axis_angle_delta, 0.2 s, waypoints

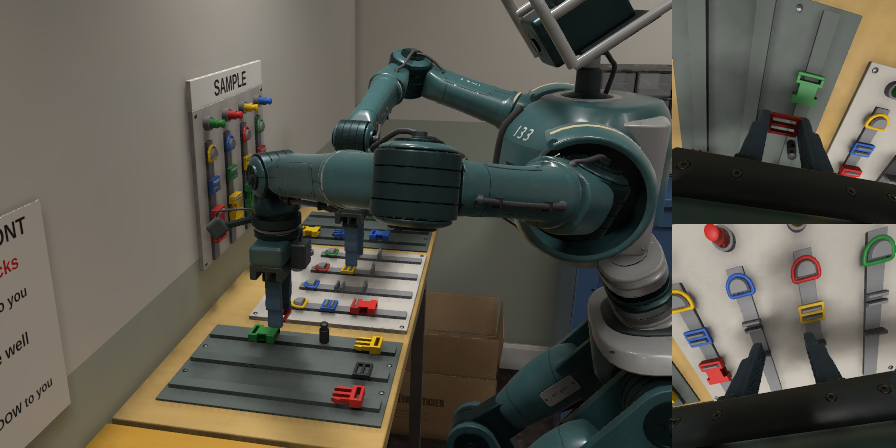R 394 2 62, 0 0 -100, 1 -100 0, 46. L 453 260 62, 0 0 -100, 1 -100 0, 32. Base. Camera 170 1119 503, 21 -92 -32, -98 -22 -1

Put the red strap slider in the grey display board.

right position: 1.2 -5.4 0.0; rotation: -0.89 0.45 0.06 0.3
left position: -0.6 -5.7 0.0; rotation: -0.99 0.06 -0.11 0.3; gripper: 2.1
